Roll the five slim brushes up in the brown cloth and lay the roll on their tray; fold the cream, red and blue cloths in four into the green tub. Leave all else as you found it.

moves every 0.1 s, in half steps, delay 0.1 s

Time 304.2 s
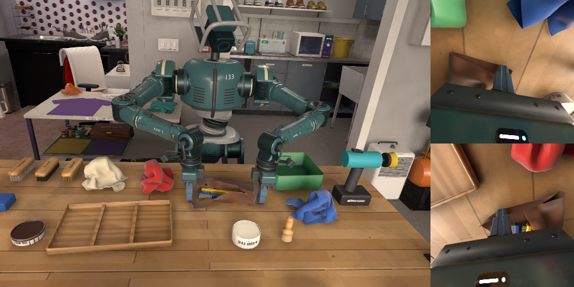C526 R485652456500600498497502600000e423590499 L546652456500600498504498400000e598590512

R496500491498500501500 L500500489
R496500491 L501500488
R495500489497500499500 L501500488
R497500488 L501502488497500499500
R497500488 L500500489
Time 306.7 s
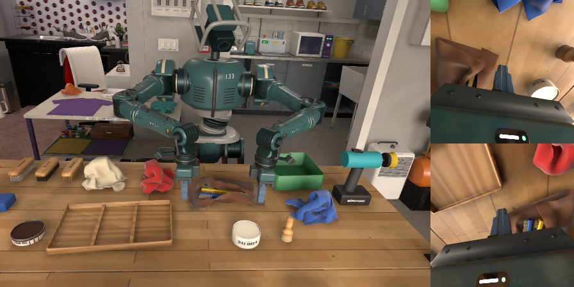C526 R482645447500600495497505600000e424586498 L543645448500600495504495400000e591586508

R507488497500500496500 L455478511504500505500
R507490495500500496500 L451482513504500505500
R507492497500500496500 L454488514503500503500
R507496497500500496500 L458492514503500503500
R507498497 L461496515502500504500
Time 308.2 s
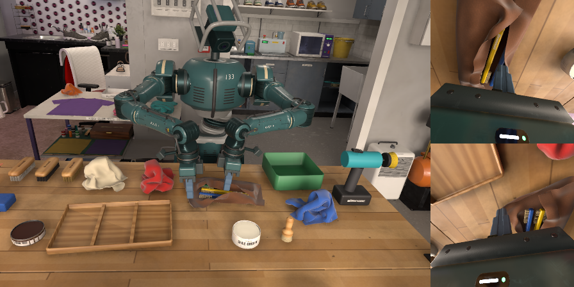C526 R487643445508600495497505600000e426587498 L515642459492600499504499400000e580587503

R502510499 L497518499
R500508500 L497516499
R500506500 L498512501
R500504500 L500506500
L500502500
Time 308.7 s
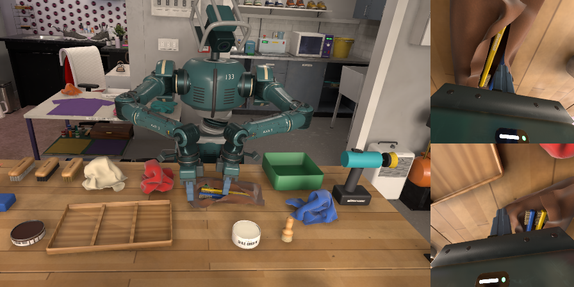C526 R487645445508600495497505600000e426588498 L514647459492600499504499400000e580589503

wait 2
L500500500
R501502502 L500500496
R503502503 L500502491
R504502505 L501502488
R504504505 L501502488
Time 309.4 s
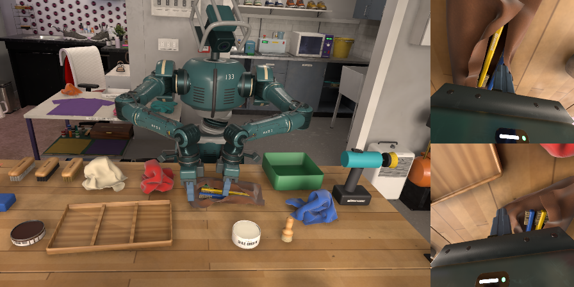C526 R487645445508600495497505600000e426588498 L514647457492600499504499400000e579589503

R502504504 L502502490
R502504504 L501502488
R502504504 L501502488
R502504504 L501502488
R503504503 L501502488
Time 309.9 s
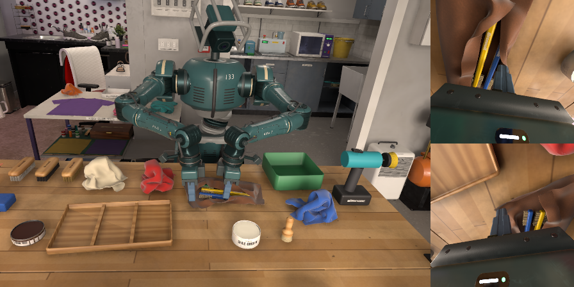C526 R488646447508600495497505600000e426589498 L515648454492600499504499400000e577590503

R503506503 L500504491
R503506503 L502506490
R502506504e498496501 L504506489
R502508504 L502504490498500501500
R501508502 L502506490
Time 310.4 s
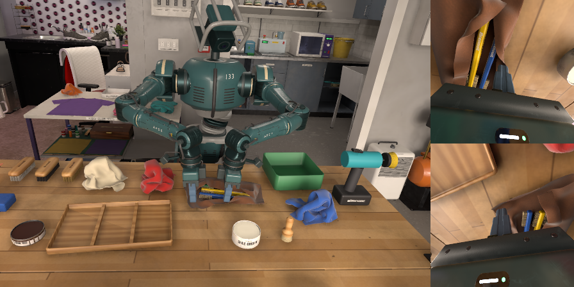C526 R489648448508600495497505600000e426589498 L515649451492600499504499400000e576590502

R503510503 L502506490497500499500
R503510501 L504506489496500500500
R503510501499500503500 L505506491
R503508501 L508506492
R501508502499500503500 L508504492497500499500
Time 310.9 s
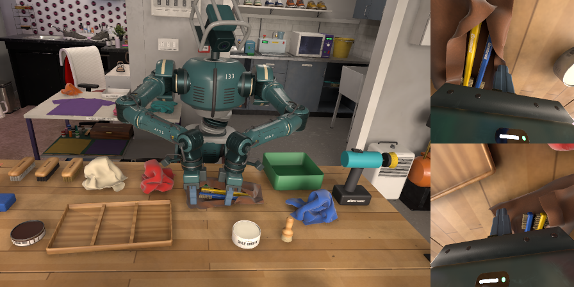C526 R489650448507600495497506600000e427590498 L516650449492600497504497400000e576591502

R498506501500500504500 L508502494
R500504500 L511502495497500499500
R499502498501500502500 L512502497499500498500
R497504499502500504500 L513502499499500498500
R497504499500500504500 L512502497499500498500
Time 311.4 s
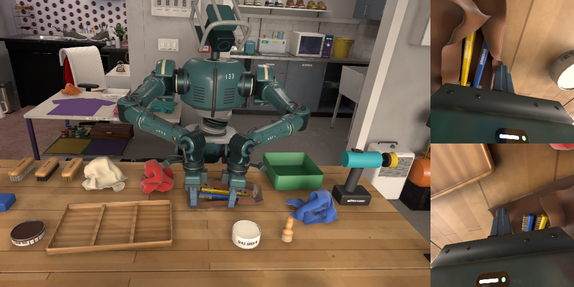C526 R489652448505600495497505600000e428590498 L519651448493600495504495400000e577591503

R499502498 L512502497499500498500
L511500500498500496500
R499500498501500502500 L511500500
R499500498 L513500499
R499502498 L513500499502500499500
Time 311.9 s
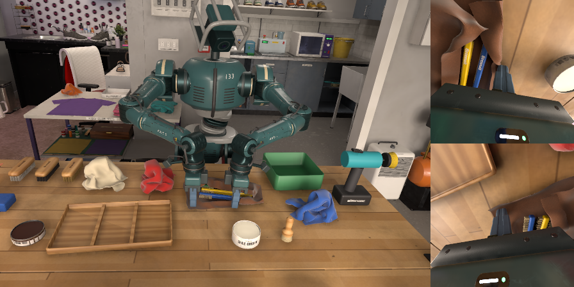C526 R489652448502600495497505600000e429590497 L522651447495600494504494400000e578591503

R497502499 L511500500
R497500497499500503500 L511500500499500498500
R497500497 L513500499
R497500497 L511500500
R494500496 L511500500
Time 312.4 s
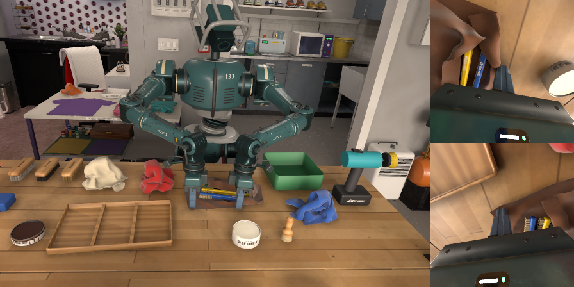C526 R488652447501600495496505600000e430590497 L526651447496600494504494400000e580591504

R494500496 L511500500501500497500
R497500497 L513500501
R497500497 L511500500
R495500498 L511500500e507494501
R494500496 L511500500e507494501
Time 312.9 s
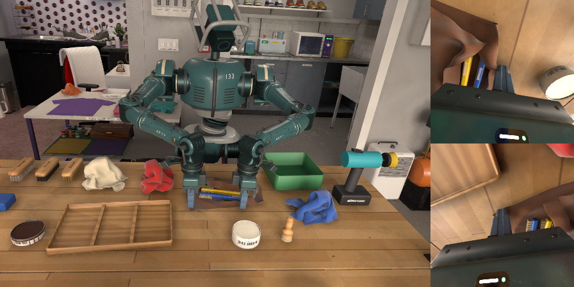C526 R487652446501600495497505600000e429590497 L529651447497600494503494400000e582591504

R494500496 L513500499e511496504
R494500496 L513502501
R494500496501500502500 L512500501499500498500
R494500496 L511500500
R497500497 L511500500
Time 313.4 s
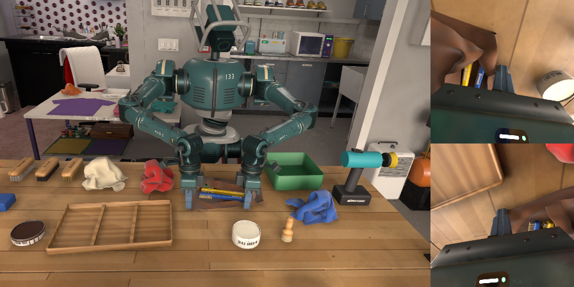C526 R485653445500600495497505600000e429590497 L532651447498600494503494400000e584590505

R497500497 L511500500
R497500497 L511500500
R494500496 L513500499
R494500496 L513500499501500497500
R497500497 L511500500
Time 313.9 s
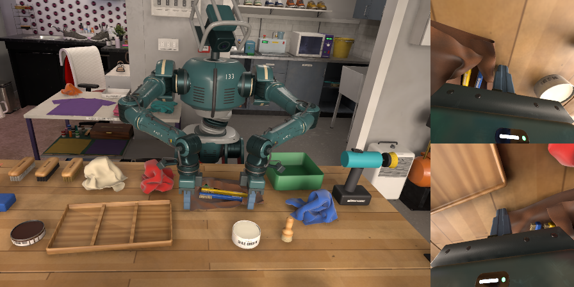C526 R484653444500600495497505600000e429590497 L535651447498600494503494400000e586590506

R497500497 L511500500
L512500501
R497500499 L511500500
R495500498 L513500499
L513500499
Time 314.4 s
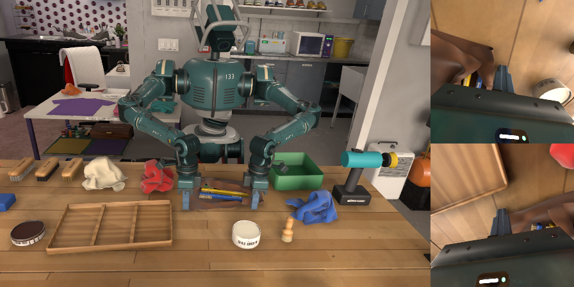C526 R483652444500600495497505600000e428590498 L538651447499600494503494400000e588590506

R497500497 L511502500
L511502500
R497500497 L513500499
L513498499
R497500499 L511500500499500498500
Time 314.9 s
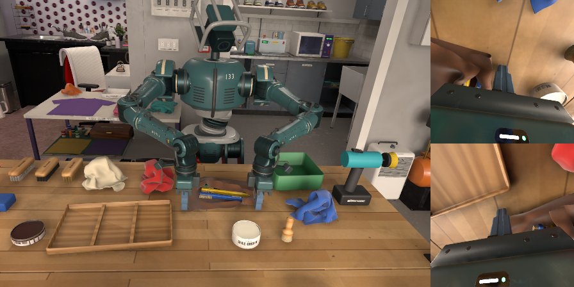C526 R482652443500600495496505600000e428590498 L542651446499600494503494400000e590590507

R497500497 L510500498
L510500498
R497500499 L513500499
R497500499 L513500499
L511500500
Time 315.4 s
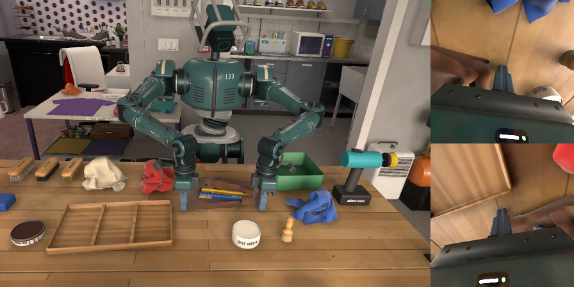C526 R481652442500600495497505600000e428590498 L545651446500600494503494400000e591590508

R497500497 L511500500
L511500500
R497500499 L512500497
R497500499 L510500498501500497500
L506500499
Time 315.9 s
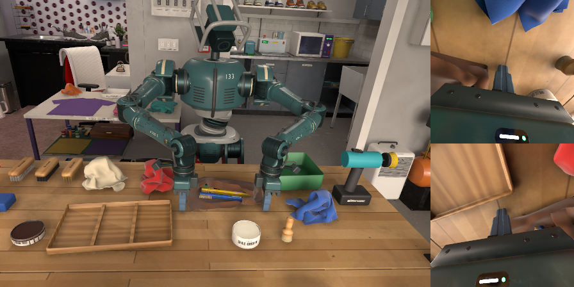C526 R481652442500600495497505600000e428590498 L548651446500600494503494400000e593590509

hold
hold
hold
R501490502 L497492499
R501480506 L494482501
R501472508 L491478500
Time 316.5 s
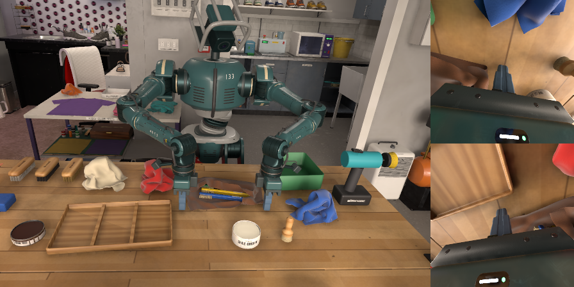C526 R481651442500600495497505600000e427590498 L548650446501600494503494400000e593589509

R502470510500500500510 L489478500
R504474514500500500507e493478499 L486482502
R504480518502500499505e492482501 L478486505503500501500e490486493
R504482520504502500500 L469488509
R508482523504500500500 L464488512504500500500
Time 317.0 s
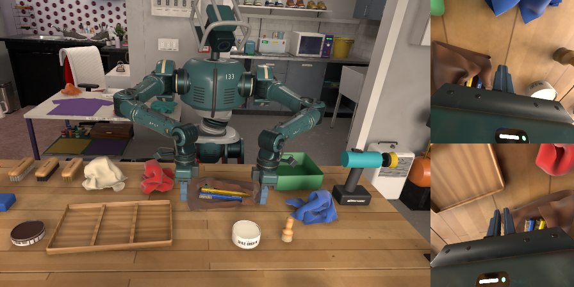C526 R481644446500600496497504600008e425585498 L544645446500600495503495400000e591586507

R511482526504500500500 L460490513504500500500
R512484527504500500504 L459492516504498500500
R510486528504500500500 L462496517504500500500
R509486526503500501506 L465498515
R510486528 L470502515
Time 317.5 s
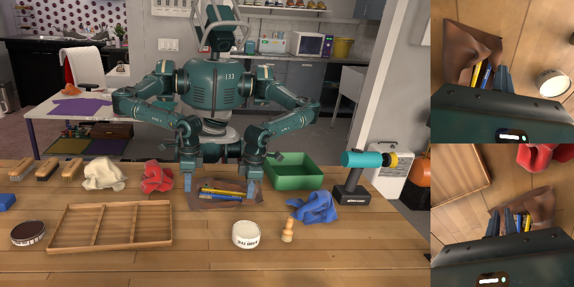C526 R484640453500600499497501600016e423584498 L533643450500600499503499400000e586586505

R511488530502500499506 L475508513
R512488527 L481514511
R511490526500500500505 L486516508
R509492525 L493518503
R505494522500500500505 L500520500
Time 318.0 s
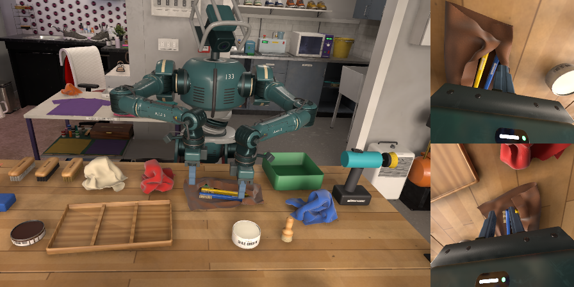C526 R487637461500600500497500600029e422582499 L527646453500600499503499400000e583587504

R504494518 L505520498
R502496514 L505516498
R501498508 L504508498
hold
hold
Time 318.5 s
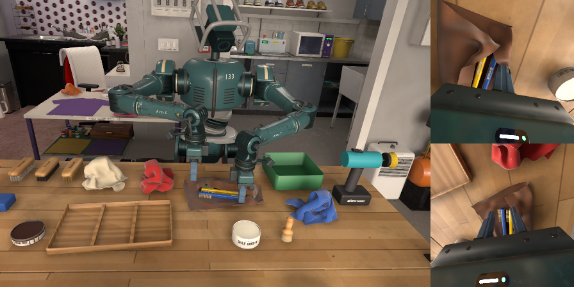C526 R488635465500600500497500600034e420582499 L528650453500600499503499400000e583589504

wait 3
L504502500
L510504498
L512504497
L510504498
L511502500
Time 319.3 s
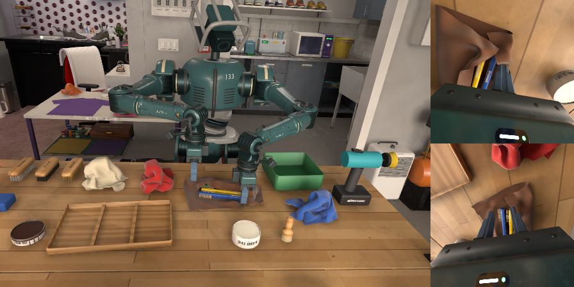C526 R488635465500600500497500600034e421582499 L530650453500600499503499400000e584590505

L511502500
L510502498
L509502496
L511502495
L510502493
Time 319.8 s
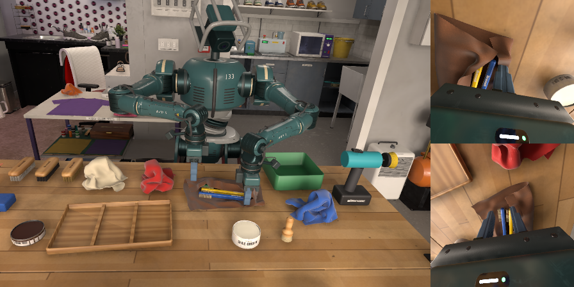C526 R488635465500600500497500600034e421582499 L533651452500600499503499400000e585590505

L509500492497500499500
L508500492496500500500
L508500492
L509502492498500501500
L509502490
